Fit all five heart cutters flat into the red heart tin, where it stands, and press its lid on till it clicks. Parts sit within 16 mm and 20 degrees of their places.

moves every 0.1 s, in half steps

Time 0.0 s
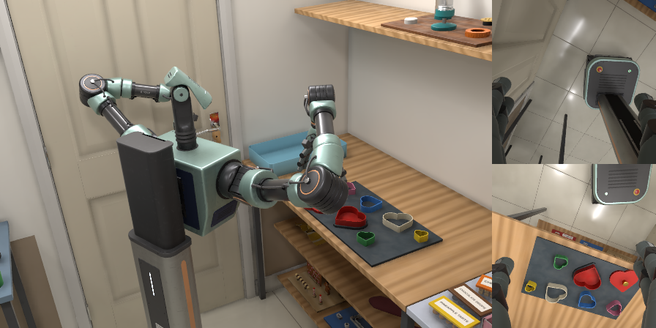C525 R545676598500600500425500566126t500425646i512574647m488574647e536652528 L426707728500600500575500433126t500575645i512426647m488426647e350632709

R498498499 L498498499
R498496499 L498496499
R499490498e502496501 L499490498e500492500
R499482498e508490502 L499482498e499484502
R498474499e506480502 L499474498e499476502
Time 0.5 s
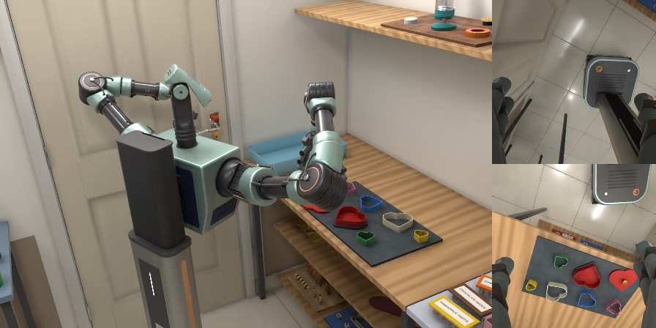C525 R545673598500600500425500566126t500425646i512574647m488574647e536650528 L425704728500600500575500433126t500575645i512426647m488426647e350630709

R498466499e502468501 L498468499e499468502
R498458499e498458499 L498458499e500458500
R498452499e488444497 L498452499e502450494
R498446499e473428494 L498446499e503444488
R499448498e482438497 L498450499e502450492
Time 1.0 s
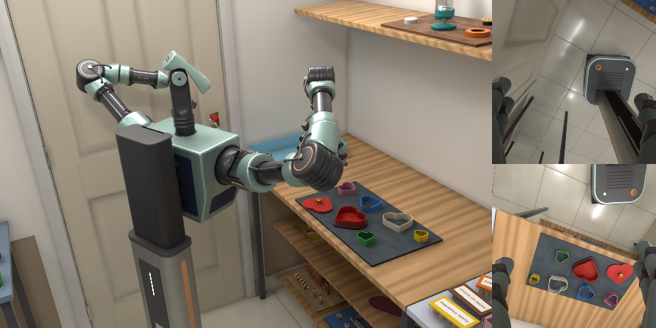C525 R545661598500600500425500566126t500425646i512574647m488574647e532636527 L425692728500600500575500433126t500575645i512426647m488426647e351618707

R497454497e494452498 L499454498e501456496
R498456499e498456499 L501456498e501458498
R500460500e504462501 L500460500e499460502
R498460499e504462501 L498460499e499462502
R498460499e504464501 L498460499e499462502
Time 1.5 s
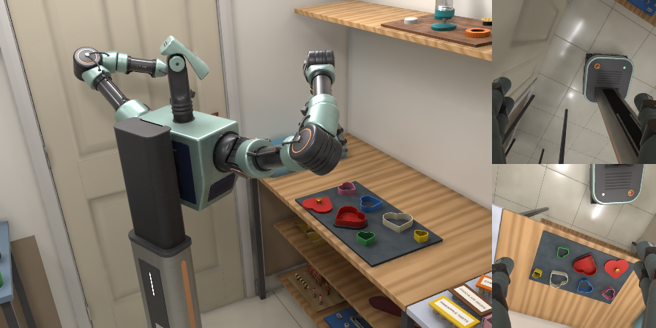C525 R545650598499600500425500566126t500425646i512574647m488574647e532625527 L426681728500600500575500433126t500575645i512426647m488426647e351607707

R498456499e498456499 L499456498e500458500
R498458499e502460501 L499458498e499460502
R499454498e498456499 L498454499e500456500
R499456498e500460500 L498458499e500458500
R498458499e502460501 L499458498e500460500
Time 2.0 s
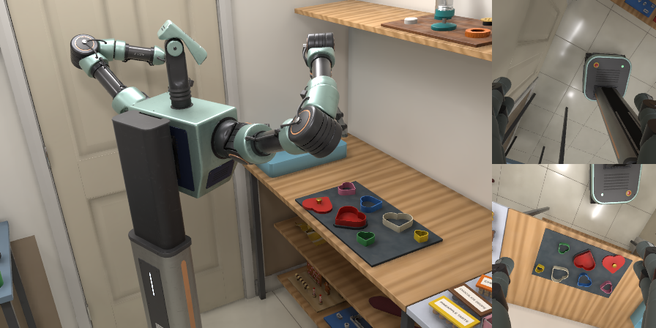C525 R545638598499600500425500566126t500425646i512574647m488574647e532614527 L425669728500600500575500433126t500575645i512426647m488426647e351596707

R498456499e500456500 L499456498e500458500
R498456499e502460501 L498456499e499458502
R499456498e502458501 L498456499e500456500
R498458499e502462501 L499458498e500458500
R498456499e500458500 L499456498e500458500
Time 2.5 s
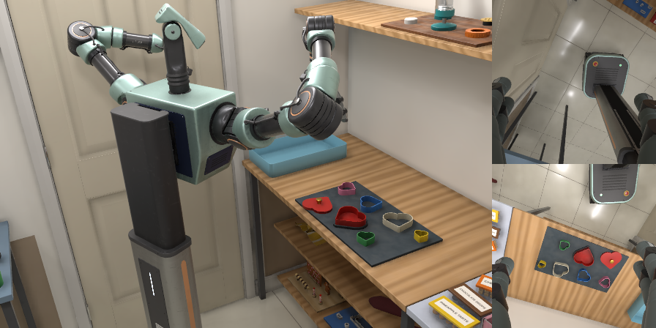C525 R545627598500600500425500566126t500425646i512574647m488574647e532602527 L425658728500600500575500433126t500575645i512426647m488426647e351585707

R498456499e500458500 L498456499e499458502
R499454498e502458501 L498456499e499456502
R499454498e498454499 L498454499e500456500
R498456499e498456499 L499456498e500456500
R496458499e500460500 L499458498e500458500
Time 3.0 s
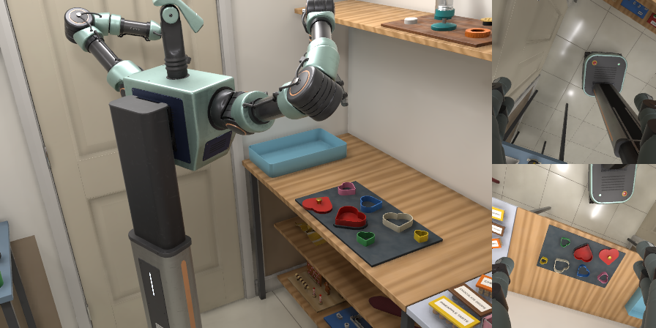C525 R545616598499600500425500566126t500425646i512574647m488574647e532591527 L425646728500600500575500433126t500575645i512426647m488426647e351573707

R497456497e502460501 L498458499e500458500
R499458498e500460500 L498458499e500460500
R498460499e502460501 L498458499e500460500
R498460499e502462501 L499458498e499460502
R498462499e510470501 L499462498e498464506
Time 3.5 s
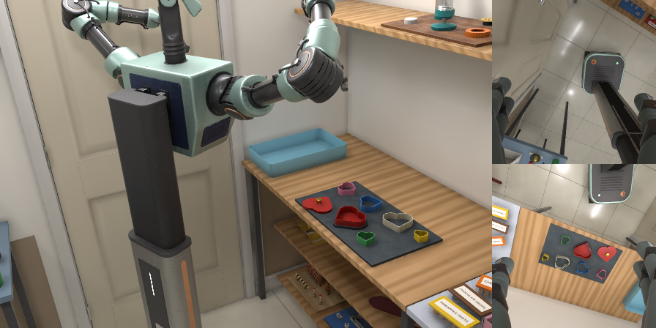C525 R545605598500600500425500566126t500425646i512574647m488574647e532580527 L426636728500600500575500433126t500575645i512426647m488426647e351562707

R499466498e527488506 L498468499e497470512
R499476498e524496505 L498476499e497480510
R500486500e508492502 L501486498e499488504
hold
R497496497
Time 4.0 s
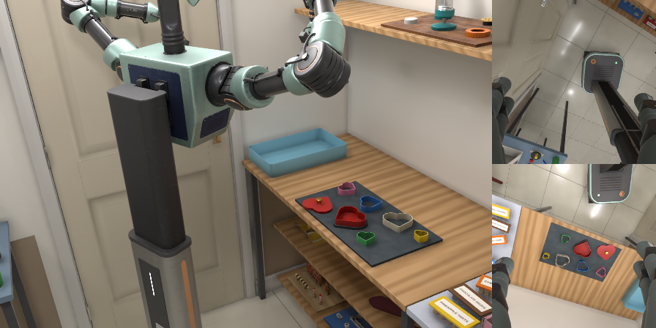C525 R545601599499600500425500566126t500425646i512574647m488574647e536577528 L426632728500600500575500433126t500575645i512426647m488426647e350557709

hold
L496496499
hold
B501500502
B510498513
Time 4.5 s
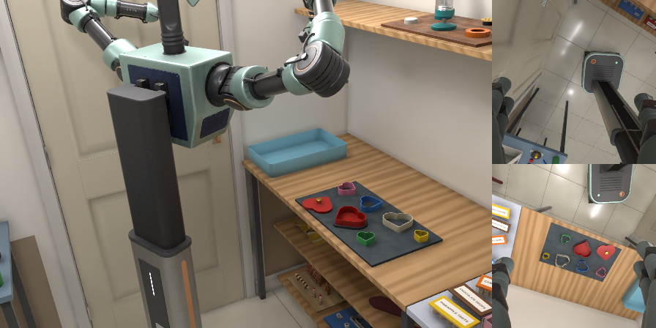C525 R545601599500600500425500566126t500425646i512574647m488574647e536577528 L425631728500600500575500434126t500575645i512426647m488426647e350557709

B524496529
B534494541
B534494541
B523496529
hold
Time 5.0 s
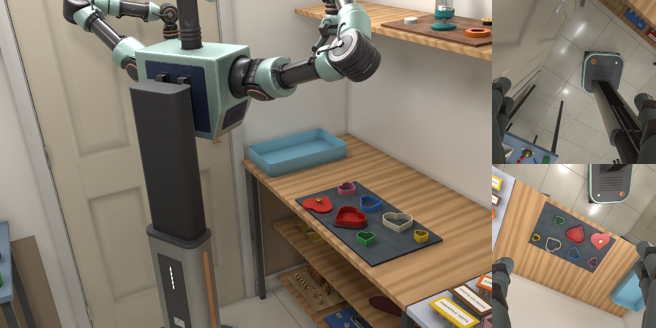C525 R560602624499600499417499556126t500425646i512574647m488574647e557577550 L425632738499600499582500443126t500575645i512426647m488426647e350557707

hold
hold
hold
hold
hold
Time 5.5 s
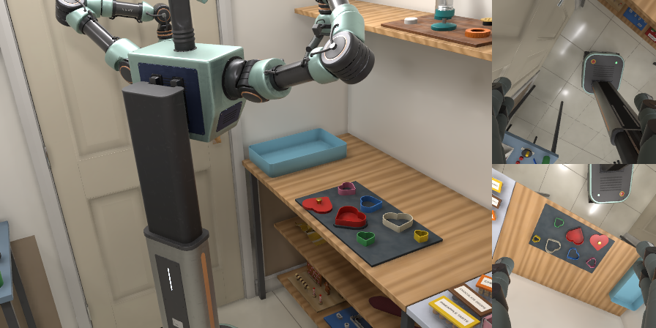C525 R555600619500600500417500556126t500425646i512574647m488574647e556577550 L421631733500600500582500443126t500575645i512426647m488426647e350557707

hold
hold
hold
hold
hold
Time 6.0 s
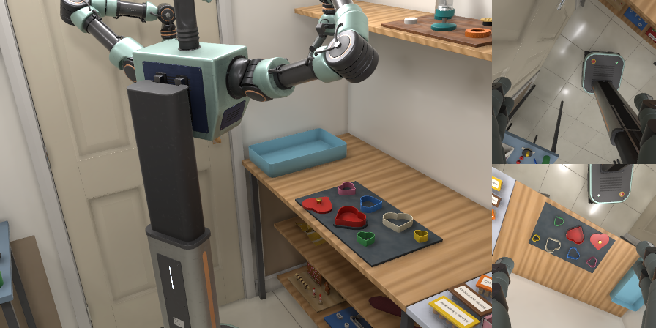C525 R557600621500600500417500556126t500425646i512574647m488574647e556577550 L423631735500600500582500443126t500575645i512426647m488426647e350557707

R500500500
R511506511502496501500 L501500502
R521510521504490501500
R529514529506484502500
R538518536508480502500
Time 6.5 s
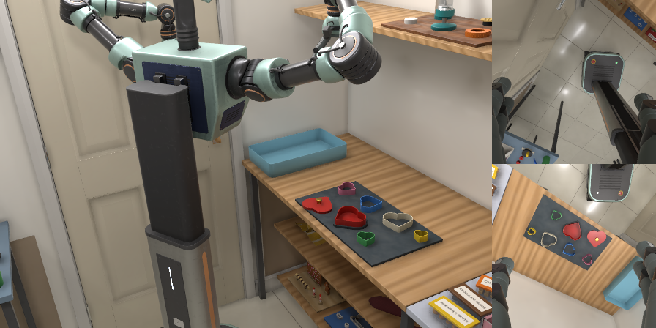C525 R562603626498600503413497549126t500425646i512574647m488574647e559579552 L423632735500600500582500443126t500575645i512426647m488426647e350557707

R542526541510476503500
R549536547512472501500
R560546552513470499500
R569560557513466499500
R574574556513466497500
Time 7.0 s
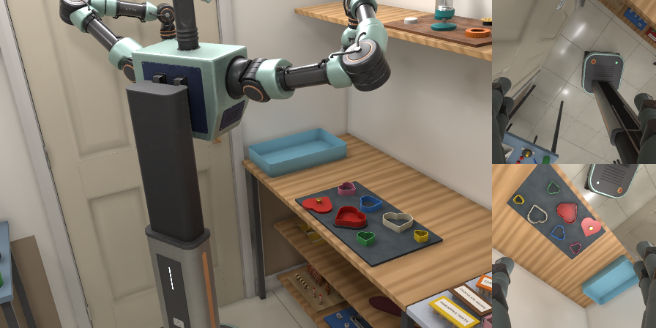C525 R578616640494599512403491523126t500425646i512574647m488574647e567586559 L423631735500600500582500443126t500575645i512426647m488426647e350557707

R577588553514464496500e536564533
R580604547512464495500e525562524
R578616534508464492500e517564519
R571630522507464491500
R566642510503466488500
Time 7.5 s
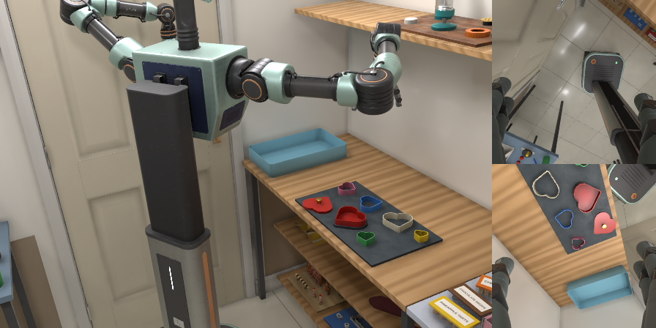C525 R598648650493598519401495489126t500425646i512574647m488574647e574605566 L423631735500600500582500443126t500575645i512426647m488426647e350557707

R560652494501466488500
R550654479497466489500
R537656463493466488500
R524654451491468489500
R515644440490470491500
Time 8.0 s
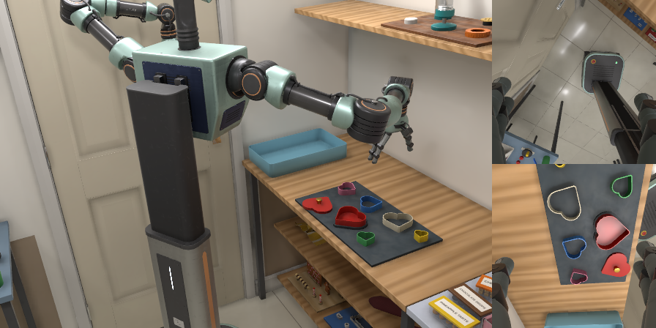C525 R609689642497599512408502460126t500425646i512574647m488574647e571624566 L423631735500600500582500443126t500575645i512426647m488426647e350557707

R505630437490470491500
R498616435488472492500
R493596438487476494500
R490578445488480497500
R488560453490484497500
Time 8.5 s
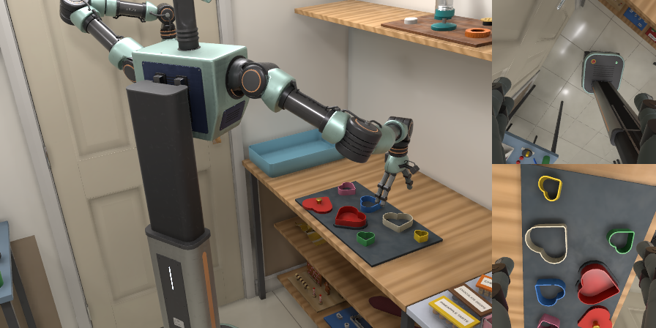C525 R609717626499600502420501440126t500425646i512574647m488574647e564636563 L423631735500600500582500443126t500575645i512426647m488426647e350557707

R491538466494490498500
R493520479
R496506493498498499500
hold
hold
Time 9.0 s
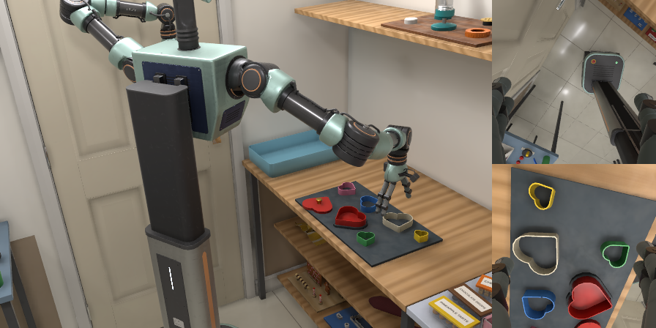C525 R608721622500600500422500437126t500425646i512574647m488574647e562638562 L423631735500600500582500443126t500575645i512426647m488426647e350557707

hold
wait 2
R499496498
R497496497
hold
hold
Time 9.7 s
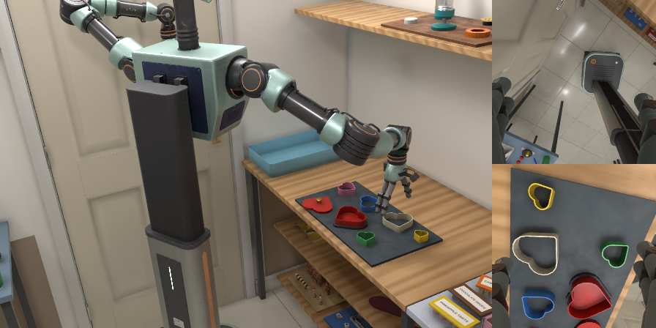C525 R607721622500600499422500438126t500425646i512574647m488574647e562637561 L423631735500600500582500443126t500575645i512426647m488426647e350557707

Rt500501500i500499500m500499500
R501498498500494500500t500509500i500491500m500491500
R505498497500484500500t500512500i500488500m500488500
R512500495500460500500t500511500i500489500m500489500
R521502493500436500500t500508499i500490499m500490499
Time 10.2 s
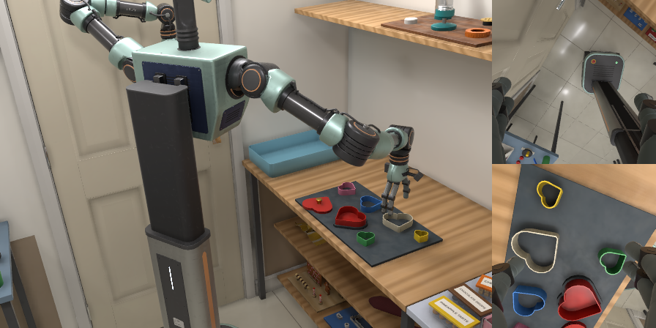C525 R609721621500600500437500423106t500438646i512561647m488561647e562638562 L423631735500600500582500443126t500575645i512426647m488426647e350557707

R527504491500418500500t500506500i500489500m500489500
R532504490500408500500t500506500i500489500m500489500
R532504490501402498500t500506500i500488500m500488500
R530504490501402498500t500507500i500489500m500489500
R530506490500402500500t500508500i500489500m500489500
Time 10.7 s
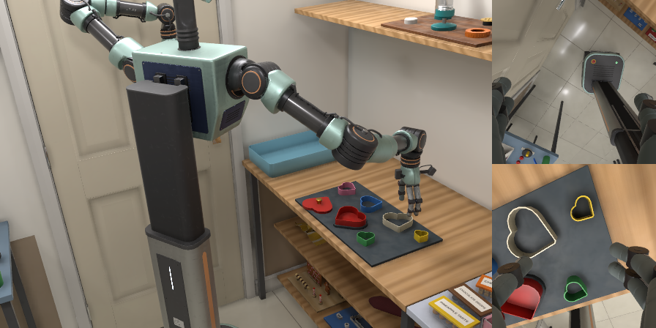C525 R618723619500600500517500401080t500447646i512544647m488544647e562642566 L423631735500600500582500443126t500575645i512426647m488426647e350557707

R532510490498402499500t500508500i500489500m500489500
R532524490499404498500t500509500i500495500m500495500
R530538490501408498500t500509500i500495500m500495500
R527546491500412500500t500509500
R527550493499416498500t500501500i500499500m500499500
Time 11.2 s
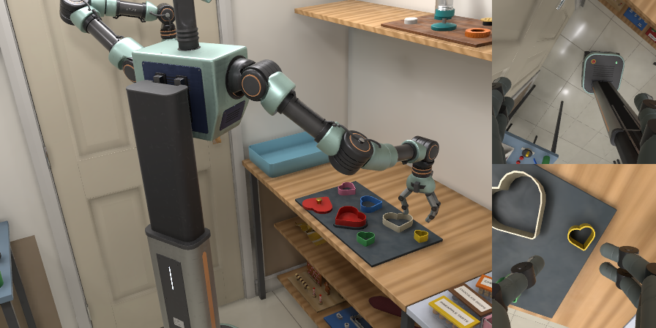C525 R626732617499600501585501447058t500460646i512535647m488535647e562651575 L423631735500600500582500443126t500575645i512426647m488426647e350557707

R521546493499430498500t500505499i500493499m500493499
R512530495499458498500t500503500i500499500m500499500
R505514497501480498500t500505499i500497499m500497499
Rt500503500i500502500m500502500
R499498498500498500500
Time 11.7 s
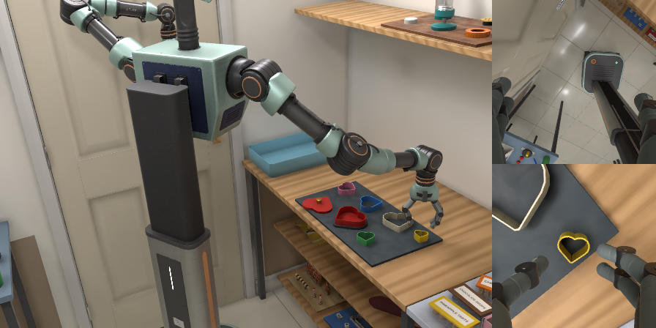C525 R629738617500600501596500473051t500464645i512533646m488533646e561655582 L423631735500600500582500443126t500575645i512426647m488426647e350557707

hold
hold
R497504503
R496514505
R498534501
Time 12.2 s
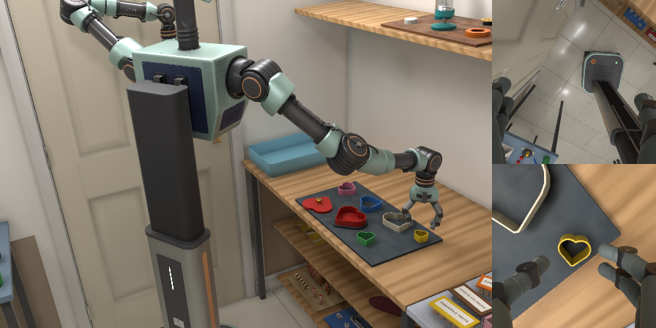C525 R629741617500600501596500473052t500465645i512534646m488534646e561656583 L423631735500600500582500443126t500575645i512426647m488426647e350557707

R498546499498500499500
R498538499
R498522499
R497510497500500500500
hold
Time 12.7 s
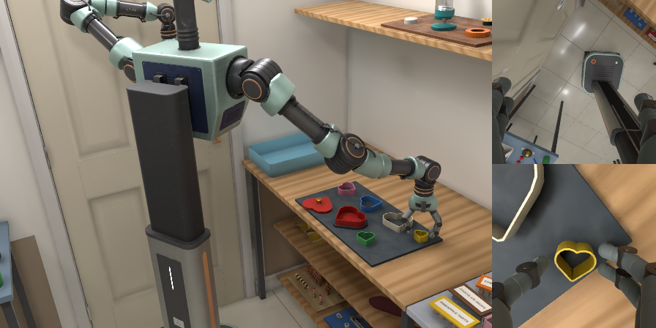C525 R629748617500600500596500473052t500465645i512534646m488534646e561658590 L423631735500600500582500443126t500575645i512426647m488426647e350557707

R498498499
hold
Rt500504500i500496500m500496500
Rt500512500i500488500m500488500
Rt500512500
Rt500502500i500499500m500499500
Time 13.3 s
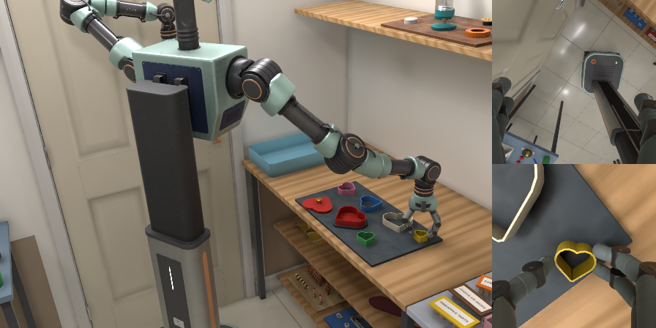C525 R629748617500600500596500473037t500472646i512526647m488527647e561658590 L423631735500600500582500443126t500575645i512426647m488426647e350557707

Rt500503498i500499499m500498499
Rt500507497i500496498m500495498
R499496498t500508498
R499488498t500508499i500494499m500493499
R498476499
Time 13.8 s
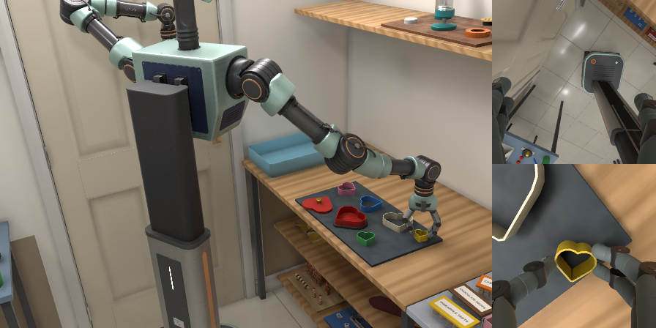C525 R629747617500600500596500473037t500473645i512526646m488527646e561658589 L423631735500600500582500443126t500575645i512426647m488426647e350557707

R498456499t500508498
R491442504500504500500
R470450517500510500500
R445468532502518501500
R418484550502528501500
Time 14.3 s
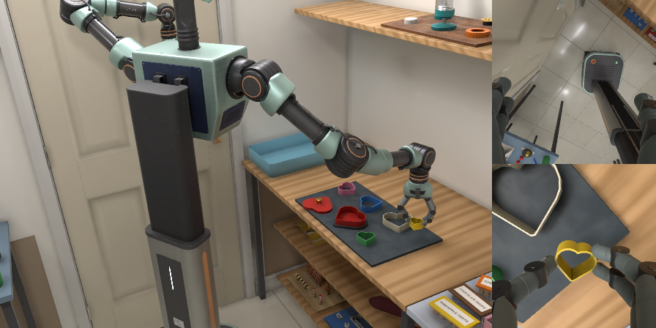C525 R623737621500600500594500466036t500473645i512526646m488527647e559656579 L423631735500600500582500443126t500575645i512426647m488426647e350557707

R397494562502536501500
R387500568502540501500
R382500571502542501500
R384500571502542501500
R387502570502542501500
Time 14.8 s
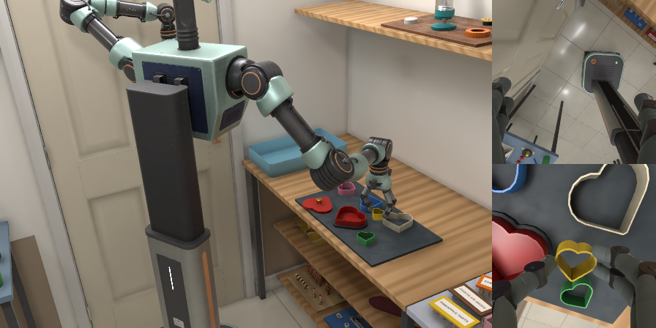C525 R594736639501600501576500435036t500473645i512526646m488527647e547665575 L423631735500600500582500443126t500575645i512426647m488426647e350557707

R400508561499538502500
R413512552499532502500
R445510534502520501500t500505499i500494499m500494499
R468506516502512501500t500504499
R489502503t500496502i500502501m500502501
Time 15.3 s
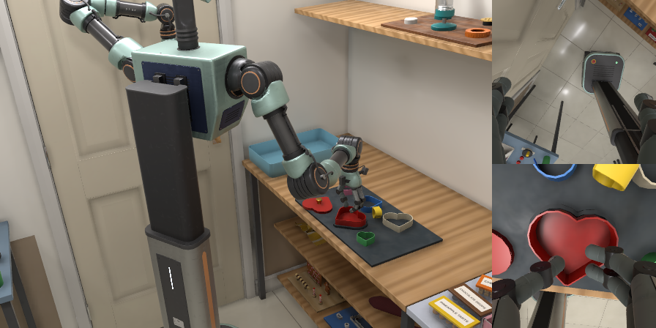C525 R575738651500600501558500419019t500482643i512519645m488519645e533675583 L422632736500600500582500443126t500575645i512426647m488426647e350557707

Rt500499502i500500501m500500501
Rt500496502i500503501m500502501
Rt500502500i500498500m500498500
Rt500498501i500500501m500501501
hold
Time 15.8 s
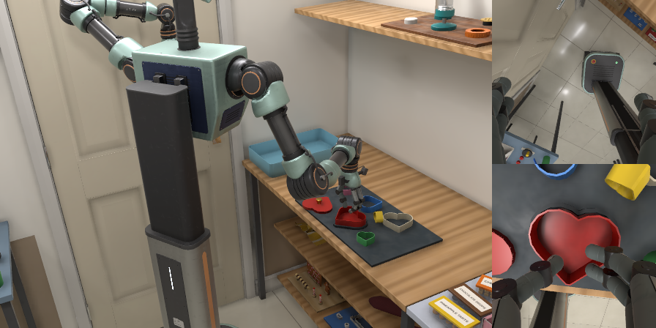C525 R575739651500600501558501419023t500480645i512520646m488520646e532675583 L423632735500600500582500443126t500575645i512426647m488426647e350557707

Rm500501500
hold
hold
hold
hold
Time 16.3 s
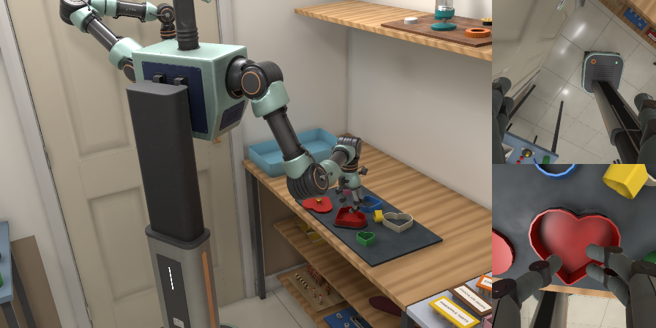C525 R575739651500600501558501419025t500478646i512520647m488521646e533675583 L423631735500600500582500443126t500575645i512426647m488426647e350557707

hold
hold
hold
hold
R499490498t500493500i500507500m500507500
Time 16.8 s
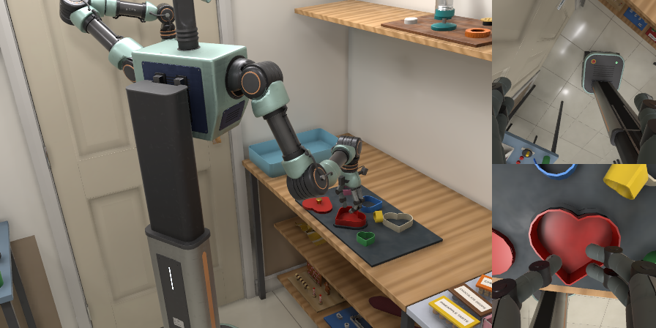C525 R575739651500600501558501419025t500478646i512520647m488521646e533675583 L423632735500600500582500443126t500575645i512426647m488426647e350557707

R499478498t500484500i500516500m500516500
R501460498t500477500i500523500m500523500
R504448499t500474500i500527500m500526500
R524454496m500519500
R545470494t500490499i500511499
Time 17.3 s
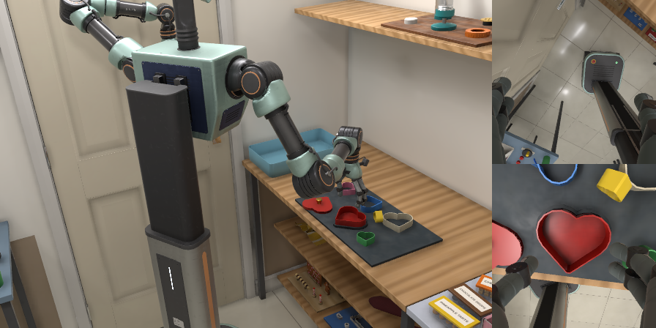C525 R577729650500600501558500419082t500449646i512549647m488549647e538672581 L422632735500600500582500443126t500575645i512426647m488426647e350557707

R571484491
R588494491
R590498492
R575498492498500499500
R548498493
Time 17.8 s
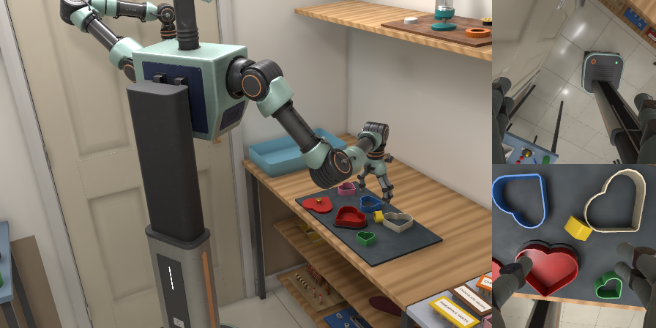C525 R598727649500600500558500419089t500446645i512553647m488552647e550666585 L423631735500600500582500443126t500575645i512426647m488426647e350557707

R522498496
R507496498
hold
hold
hold
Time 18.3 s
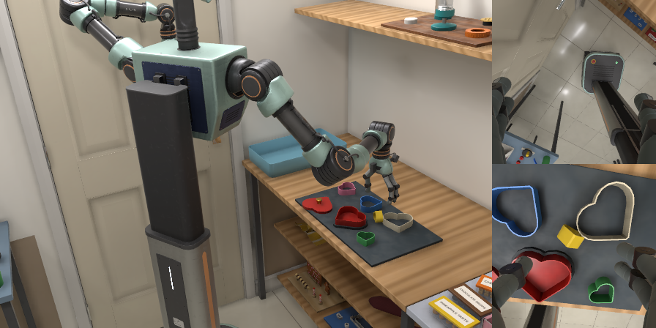C525 R601727648500600500558500419089t500446645i512553647m488552647e551666586 L423631735500600500582500443126t500575645i512426647m488426647e350557707

hold
hold
R498488499
R498472499
R499446498
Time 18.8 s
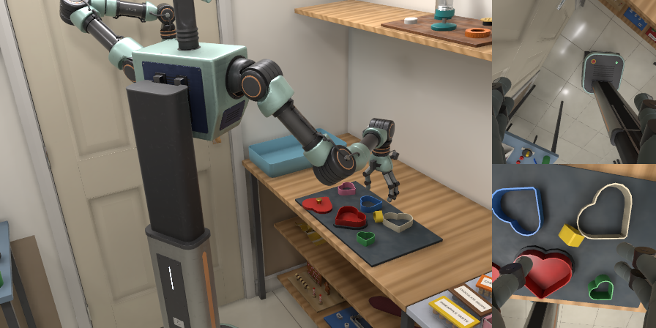C525 R601723649500600500558500419089t500446645i512553647m488552647e552665586 L423631735500600500582500443126t500575645i512426647m488426647e350557707

R497430497
R497438497
R497460497
R497482497
hold
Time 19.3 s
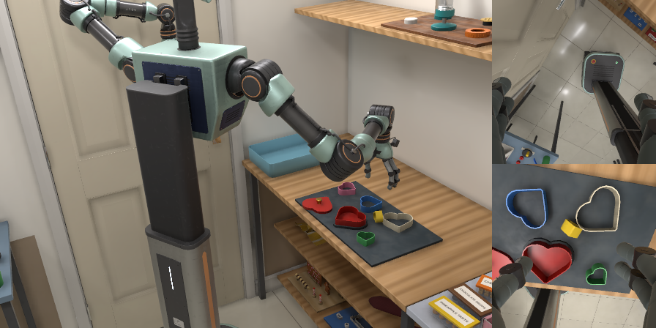C525 R601712648500600500558500419089t500446645i512553647m488552647e557660582 L423631735500600500582500443126t500575645i512426647m488426647e350557707

R496498499
hold
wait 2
R499504498500496500500t500511500i500491500m500492500
R499512498500486500500t500515500i500488500m500488500
R500526500500464500500i500488500m500488500
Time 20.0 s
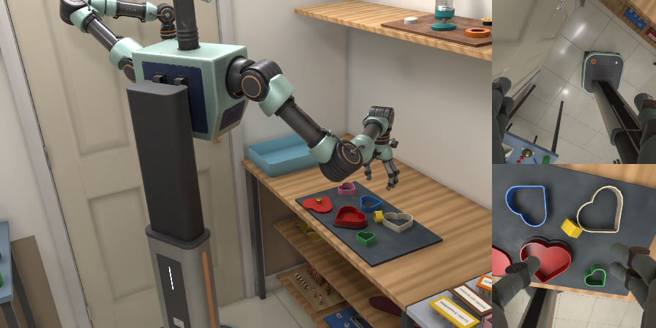C525 R601714648500600500564500423070t500457645i512544646m488544647e556660582 L423631735500600500582500443126t500575645i512426647m488426647e350557707

R499542502500442500500t500506500i500488500m500488500
R498554506500426500500i500488500m500488500
R498560506500414500500t500503500i500488500m500488500
R499560504500410500500t500511500i500489500m500489500
R499560504501410498500t500512500i500495500m500495500
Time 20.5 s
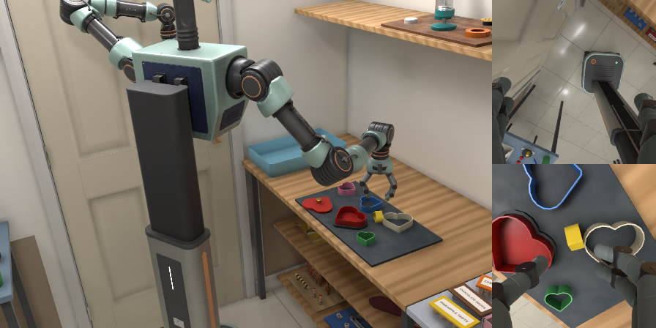C525 R600730650499600500599501486045t500466646i512528647m488528647e551667588 L423631735500600500582500443126t500575645i512426647m488426647e350557707

R499556504501418498500t500504500i500499500m500499500
R499550504500428500500t500503499i500495499m500495499
R499532502500454500500t500503500i500498500m500498500
R498516499501474498500t500503500
R498504499t500506499i500497499m500497499
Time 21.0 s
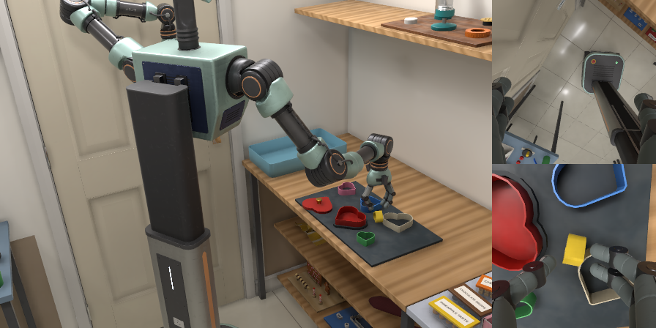C525 R600739651500600500595500532035t500472645i512525646m488525647e547670592 L423632735500600500582500443126t500575645i512426647m488426647e350557707

Rt500501500i500499500m500499500
R499498498500500500500t500503499i500497499m500497499
Rt500499501i500501501m500501501
hold
R499504498
R501508498i500501500m500501500
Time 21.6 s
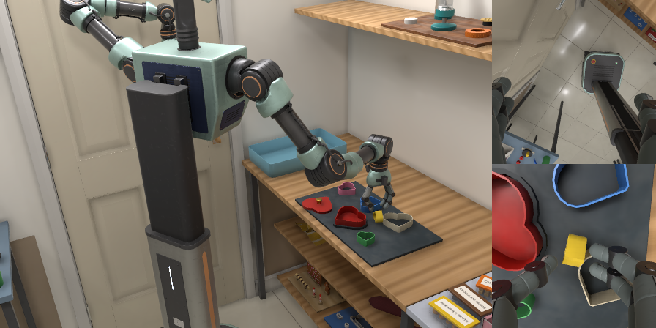C525 R600740651500600500595500532034t500474646i512525647m488525647e547670592 L423631735500600500582500443126t500575645i512426647m488426647e350557707

R499518498
R498522499
R499520498
R500512500
hold
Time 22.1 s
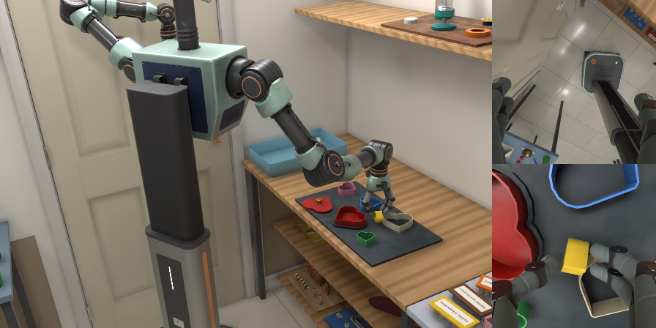C525 R600745651500600500595500532034t500474646i512525647m488525647e546671594 L423631735500600500582500443126t500575645i512426647m488426647e350557707

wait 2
Rt500509500i500492500m500491500
Rt500512500i500488500m500488500
Rt500513500i500488500m500488500
Rt500503499i500498499m500497499
Rt500506497i500495498m500494498
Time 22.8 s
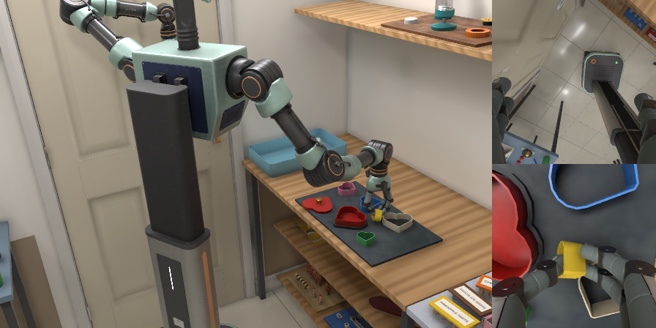C525 R600745651500600500595500532011t500486646i512514647m488514647e546671594 L423631735500600500582500443126t500575645i512426647m488426647e350557707

Rt500506498i500495499m500495499
R499494498m500495499
R499488498
R499478498t500502500
R499464498i500499500m500498500
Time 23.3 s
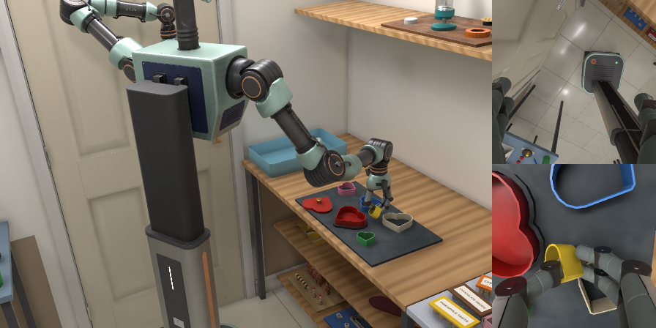C525 R600743651500600500595500532002t500491644i512510646m488510646e546671593 L423631735500600500582500443126t500575645i512426647m488426647e350557707

R499462498t500502500
R499472498i500499500m500498500
R498484499t500501500
hold
Rt500499501m500499500
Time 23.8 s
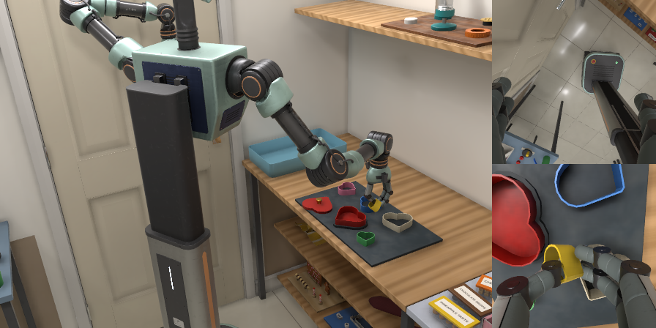C525 R600737651500600500595500532000t500492644i512509646m488509646e548670591 L423631735500600500582500443126t500575645i512426647m488426647e350557707

Ri500501501
hold
R502498494500502500500
R507498490500506500500t500498500m500501500
R520498472500518500500
